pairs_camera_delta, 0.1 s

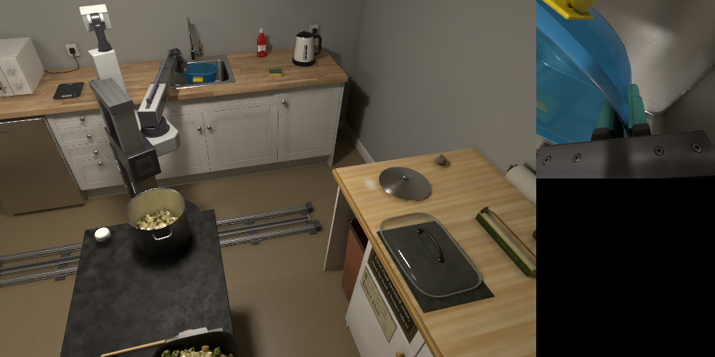R -620 -775 2661, 21 58 78, -70 65 -29, 9. Base. Camera 2107, 0 -75 -67

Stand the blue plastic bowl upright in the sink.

position x=+0 y=+21 z=+19 grip=-9 | base forward=+0 left=+0 turn_left=+0.0
